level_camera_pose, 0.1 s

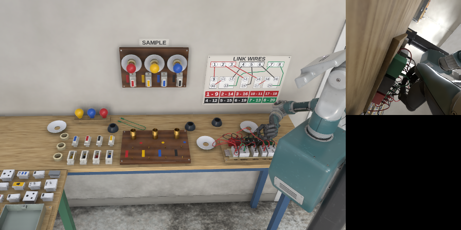R 450 993 1097, -93 19 -31, 31 -4 -95, 0, tips 18 38 107, 19 54 108, 6 45 62, -10 43 56, -22 41 51. Base. Camera 1916, 2 63 78, 100 -3 0
R613748524407519469531496405000t500500500i500500500m500500500r500500500l500500500 B500500500

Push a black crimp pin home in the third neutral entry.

R612749524t504526478i506475478l501499500
